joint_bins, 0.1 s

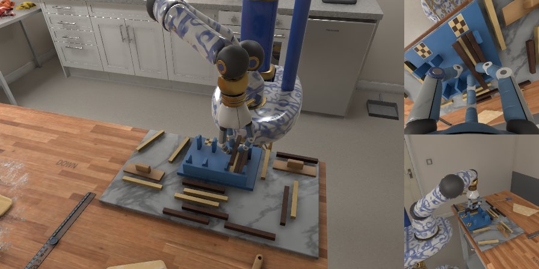R joints -116 -55 -83 122 -55 75 26, 415 31 94, 0 5 -100, 87 49 2, 16, tips 0 -17 146, 14 8 146, -13 7 146. Torso joints 562. Base. Camera 1013 133 625, -74 -24 -63, -29 96 -3

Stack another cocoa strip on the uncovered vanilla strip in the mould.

126 127 125 127 128 127 129 25 128 128 128 128 128 128 128 128 128 128 128 128 128
